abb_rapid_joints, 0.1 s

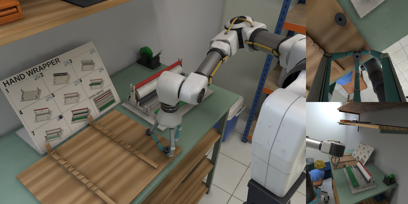R joints 83 27 -105 131 72 -81 -104, 376 8 862, 0 0 -100, -86 -50 0, 26, tips 0 -19 199, 18 10 200, -17 10 200. Torso joints 389. Base. Camera -79 510 1616, 57 -54 -62, -68 -73 1
MoveAbsJ [83.2,27.4,-105.1,131.3,72.0,-81.2,-103.9], vmax, fine, tool0;
g_MoveTo 26.5;
Set_thumb [0.0,-18.9,199.5];
Set_index [17.6,9.8,199.6];
Set_middle [-17.1,10.1,199.5];
Set_torso [388.5];
Set_base [0.0,0.0,0.0];

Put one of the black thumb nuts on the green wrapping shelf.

g_MoveTo 8.8;
Set_thumb [0.0,1.1,192.5];
Set_index [-8.4,-4.2,188.6];
Set_middle [5.9,-3.9,189.5];
